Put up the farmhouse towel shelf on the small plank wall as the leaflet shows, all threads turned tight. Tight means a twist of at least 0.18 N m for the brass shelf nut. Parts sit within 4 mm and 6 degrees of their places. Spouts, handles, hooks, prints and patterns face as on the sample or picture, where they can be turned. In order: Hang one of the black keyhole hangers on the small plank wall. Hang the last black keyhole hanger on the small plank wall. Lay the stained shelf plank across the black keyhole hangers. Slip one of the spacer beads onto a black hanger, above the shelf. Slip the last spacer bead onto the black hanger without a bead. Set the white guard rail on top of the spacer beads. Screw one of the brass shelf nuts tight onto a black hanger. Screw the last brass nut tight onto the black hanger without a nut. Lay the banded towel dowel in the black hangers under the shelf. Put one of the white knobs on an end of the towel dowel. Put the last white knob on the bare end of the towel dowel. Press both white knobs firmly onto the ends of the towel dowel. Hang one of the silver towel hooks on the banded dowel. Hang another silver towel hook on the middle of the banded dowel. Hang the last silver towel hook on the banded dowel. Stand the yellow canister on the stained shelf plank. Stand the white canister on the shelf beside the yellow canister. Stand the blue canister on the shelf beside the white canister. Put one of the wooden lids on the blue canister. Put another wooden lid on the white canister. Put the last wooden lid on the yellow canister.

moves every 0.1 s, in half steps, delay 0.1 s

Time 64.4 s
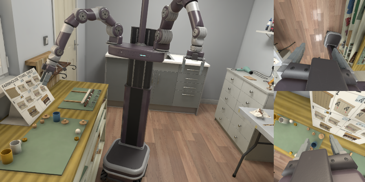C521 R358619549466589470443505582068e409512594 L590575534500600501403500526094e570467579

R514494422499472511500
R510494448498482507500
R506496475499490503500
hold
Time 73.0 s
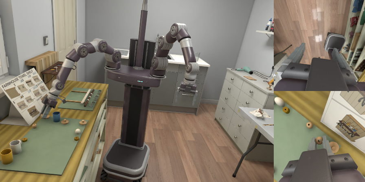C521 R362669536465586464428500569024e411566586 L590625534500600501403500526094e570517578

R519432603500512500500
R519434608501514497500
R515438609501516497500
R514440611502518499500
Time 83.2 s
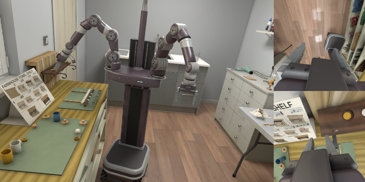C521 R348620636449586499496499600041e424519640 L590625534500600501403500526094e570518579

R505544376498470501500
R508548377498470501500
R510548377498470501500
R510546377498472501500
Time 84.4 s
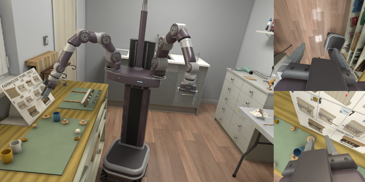C521 R352651560460587471441500581041e410544604 L590625534500600501403500526094e570518579

R514546384498480501500
R512546384498482501500
R510546385498482501500
R510542396498484501500
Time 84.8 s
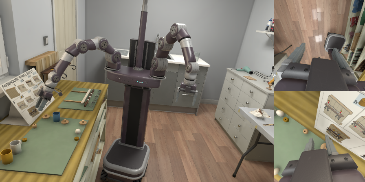C521 R354661535464587466431500572041e410560591 L590625534500600501403500526094e570518579

R510536410498486501500
R507526432498490501500
R504516456498494501500
R503508478
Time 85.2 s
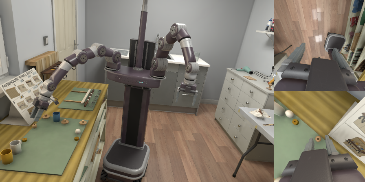C521 R356668517468587463425500566041e411577582 L590625534500600501403500526094e570517579

hold
hold
hold
hold
hold
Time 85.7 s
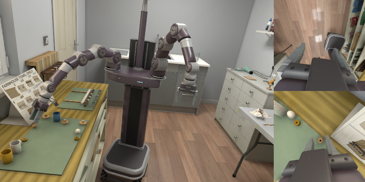C521 R356669515468587462424500565041e412580581 L590625534500600501403500526094e570517579

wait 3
R502516506
R503532508498498501500
R502538506
R501532502
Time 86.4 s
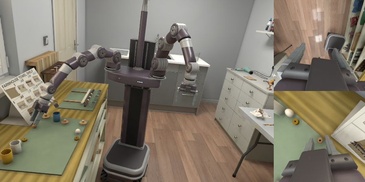C521 R356673516468586461424500565041e411583581 L590625534500600501403500526094e570518579

R501522502
R501514502
R501508502
hold
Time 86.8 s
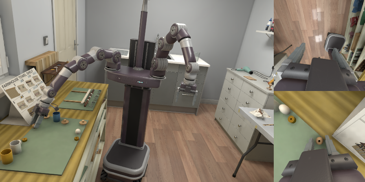C521 R356678516468586461424501564041e411588581 L590625534500600501403500526094e570517579

R501500502
hold
hold
hold
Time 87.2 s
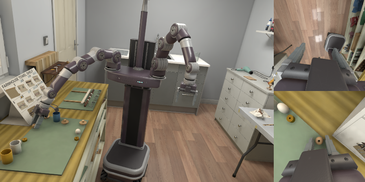C521 R356679516468586461424501564041e411589582 L590625534500600501403500526094e570518579

R501496502500500500460
hold
hold
hold
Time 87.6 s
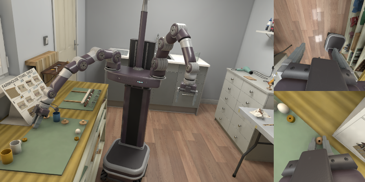C521 R356679516468586461424500564024e411589582 L590625534500600501403500526094e570518579

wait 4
R501492502
R501480502
R500462513500502500500
R496444533501504502500
R492436558501508502500
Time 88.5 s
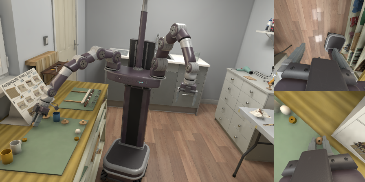C521 R356675517467586461424500565024e411584582 L590625534500600501403500526094e570518579

R490442585502512499500
R488446605502516499500
R487448614502518499500
R486448616501518497500
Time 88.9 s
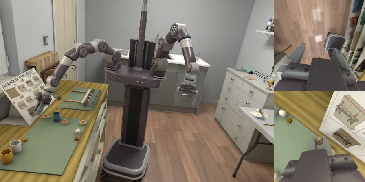C521 R354663534463586464430500571024e410565589 L590625534500600501403500526094e570518579

R486448616501520497500
R486448616500520500500
R484448617500520500500
R485448619502522499500
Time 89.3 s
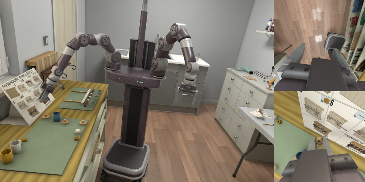C521 R351651558458586469441500581024e410549602 L590625534500600501403500526094e570518579

R483448621501524497500
R483450621502524499500
R483450621502524499500
R484448623500526500500
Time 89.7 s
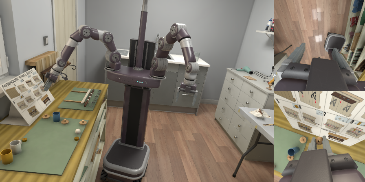C521 R348640582454586477455500589024e412537615 L590625534500600501403500526094e570518578

R484448623500526500500
R484448623500526500500
R486448623501528497500
R486448623502528499500
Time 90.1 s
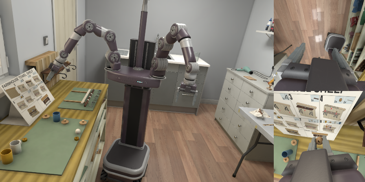C521 R345629607451586486473500596024e417528627 L590625534500600501403500526094e570518578

R486448623500528500500
R486448623500528500500
R488448622502528499500
R490452615502528499500
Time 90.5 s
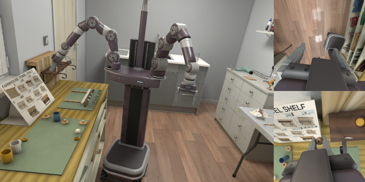C521 R341618632449586496493501600024e421522638 L590625534500600501403500526094e570518578

R489460607502526499500
R492478583502518499500
R496504544500510500500
R499514515
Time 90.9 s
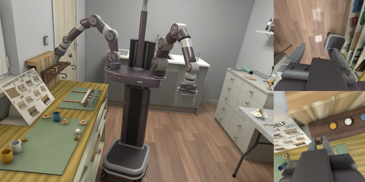C521 R339611653450586505510501599024e423520644 L590625534500600501403500526094e570518578

R499508504
hold
hold
hold
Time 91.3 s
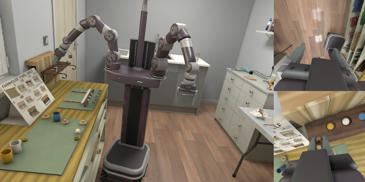C521 R339613655449586506512501599024e422521645 L590625534500600501403500526094e570518578

R503500501
hold
R504502499
R506504498
R508506499
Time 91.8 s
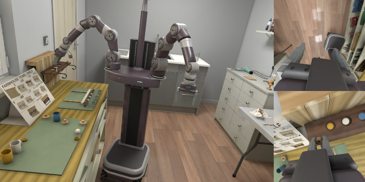C521 R339613655449586506512501599024e422521645 L590625534500600501403500526094e570518578

R508506499502500499500
R508506499
R508506499
R506506500
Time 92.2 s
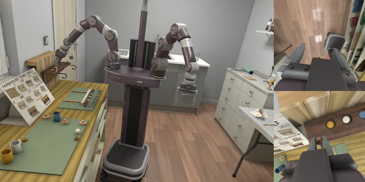C521 R341615655450586506512500599024e422521645 L590625534500600501403500526094e570518578

R506508500
R504510499
R502510499
R501510502
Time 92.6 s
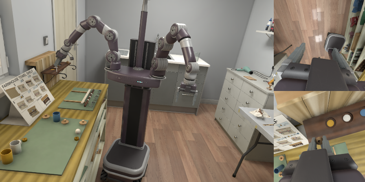C521 R342617655450586506512500599024e422521645 L590625534500600501403500526094e570518578

R501510502
R500508500
R500508500
R502510499
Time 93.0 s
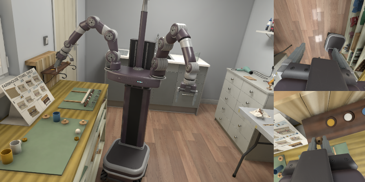C521 R342619655450586506512500599024e421522645 L590625534500600501403500526094e570518578

R503510501
R501510502
R501510502
R500508500
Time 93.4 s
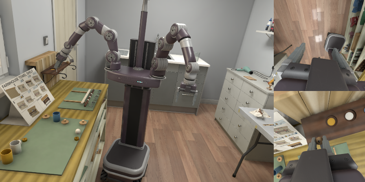C521 R342622655450586506512500599024e419524645 L590625534500600501403500526094e570518578

R502508499
R503510501
R501510502
R500508500
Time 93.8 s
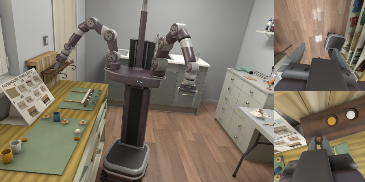C521 R342624655450586506512500599024e418525645 L590625534500600501403500526094e570518578

R500508500
R501510502
R503510501
R502508499
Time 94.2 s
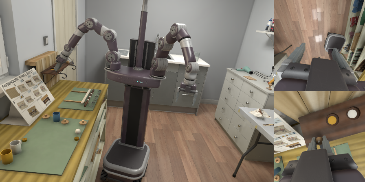C521 R341627655450586506512500599024e417526646 L590625534500600501403500526094e570518578

R500506500
R501504502
hold
hold
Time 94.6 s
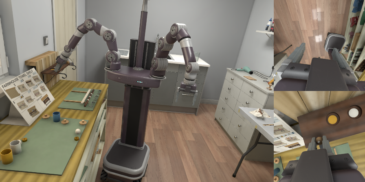C521 R341628655450586506512500599024e416527646 L590625534500600501403500526094e570518578

R502500499
hold
hold
R500500500500500500517
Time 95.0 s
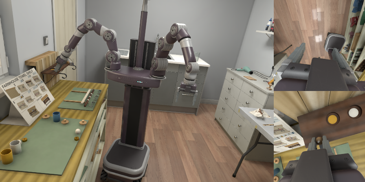C521 R341628655450586506512500599024e416527646 L590625534500600501403500526094e570518578

hold
hold
hold
R503498501
hold
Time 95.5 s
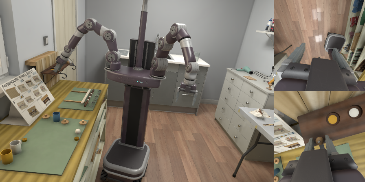C521 R341628655450586506512500599041e416527646 L590625534500600501403500526094e570518578

hold
R502492499
R504482501
R506468500
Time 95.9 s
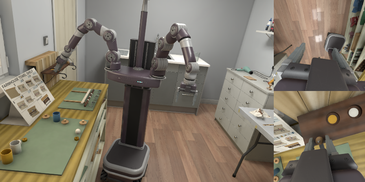C521 R342628655450586506512500599041e416527646 L590625534500600501403500526094e570518578

R506454500
R510440499
R510430499
R506432500
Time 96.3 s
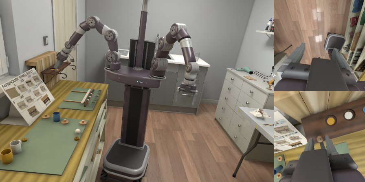C521 R343619655449586506512500599041e422521645 L590625534500600501403500526094e570518578

R503444501
R501466502
hold
hold
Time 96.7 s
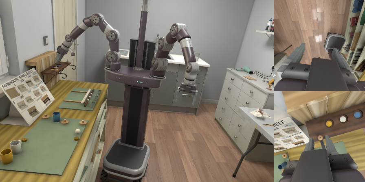C521 R344607655449586506512500599041e428517644 L590625534500600501403500526094e570518578

hold
hold
hold
R500496500e502500499 L501496502e501494497
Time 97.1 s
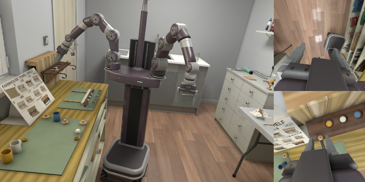C521 R344607655450586506512500599041e428516644 L590625534500600501403500526094e570518578

R500486500e502492499 L501488502e501484497
R500474500e502478499 L500476500e501476497
R503464501e504470499 L502464499e499468503
R503460501e504468499 L503460501e497466505
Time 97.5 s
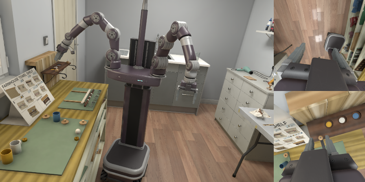C521 R344603655450586506512500599041e429514644 L590621534500600501403500526094e570514578

R501466502e502470499 L501464502e499470503
R500470500e500472500 L500468500e500472500
R500472500e500472500 L500472500e499472498
R500470500e500470500 L500472500e500472500
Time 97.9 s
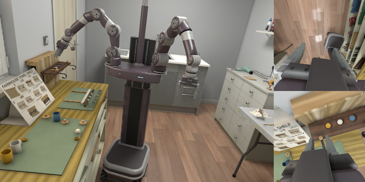C521 R344596655450586506512500599041e429508644 L590614534500600501403500526094e570507579

R503470501e500470500 L502472499e500472500
R503472501e500472500 L503472501e502472499
R501468502e500472500 L501468502e500470500
R500468500e500472500 L500470500e500470500
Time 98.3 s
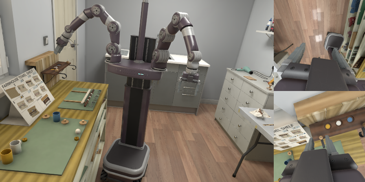C521 R344589655450586506512500599041e429501644 L590607534500600501403500526094e570501579

R500472500e497470499 L500472500e500472500
R500472500e498472501 L501472502e500472500
R501472502e500474500 L501472502e502472499
R503470501e502472499 L502472499e500472500
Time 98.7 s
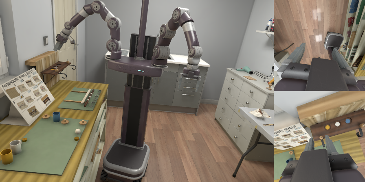C521 R344583655450586506512500599041e429495644 L590601534500600501403500526094e570495579

R503470501e499470498 L502472499e500474500
R500472500e500472500 L501472502e500472500
R500472500e497472499 L501472502e500472500
R500470500e499470498 L500470500e500472500
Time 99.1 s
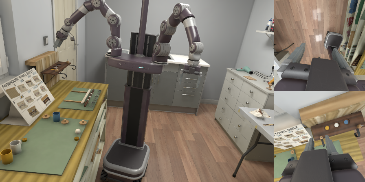C521 R344577655450586506512500599041e429489644 L590595534500600501403500526094e570489579

R503470501e500472500 L502470499e500472500
R503472501e500474500 L502472499e502472499
R501474502e500474500 L501474502e501474497
R500480500e494476500 L501482502e503476495
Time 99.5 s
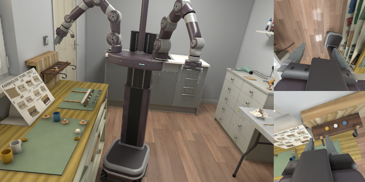C521 R344571655450586506512500599041e429482644 L590589534500600501403500526094e570482579

Re494484500 Le502486493
L500498500
hold
hold
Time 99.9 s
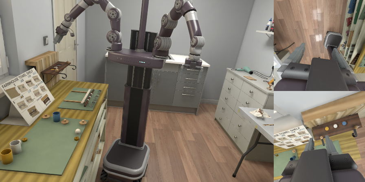C521 R344569655450586506512500599041e428479644 L590587534500600501403500526094e570479578

hold
R507508502497504499500
R515522501495508497500
R529542499490516495500
R540562495487524492500
